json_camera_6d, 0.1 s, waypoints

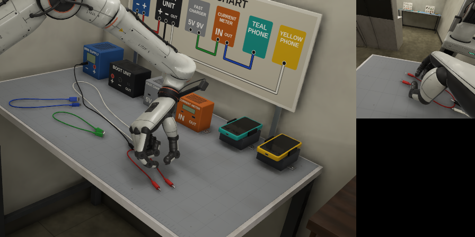R -46 133 1166, 16 98 8, -77 18 -61, 7, tips 25 46 155, 25 87 157, 9 62 105, -14 57 94, -30 55 84. Base. Camera 674, 14 -89 -44
{"arm": {"position": [-0.046, 0.133, 1.166], "rotation": [0.618, -0.036, -0.786, -0.770, 0.176, -0.613], "gripper": 0.007, "thumb": [0.025, 0.046, 0.155], "index": [0.025, 0.087, 0.157], "middle": [0.009, 0.062, 0.105], "ring": [-0.014, 0.057, 0.094], "little": [-0.030, 0.055, 0.084]}, "base": [0.000, 0.000, 0.000]}

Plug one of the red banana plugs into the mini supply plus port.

{"arm": {"position": [-0.043, 0.142, 1.162], "rotation": [0.616, -0.040, -0.786, -0.770, 0.178, -0.613], "gripper": 0.007, "thumb": [0.024, 0.047, 0.155], "index": [0.025, 0.087, 0.157], "middle": [0.009, 0.062, 0.105], "ring": [-0.014, 0.057, 0.093], "little": [-0.030, 0.056, 0.084]}, "base": [0.000, 0.001, 0.000]}
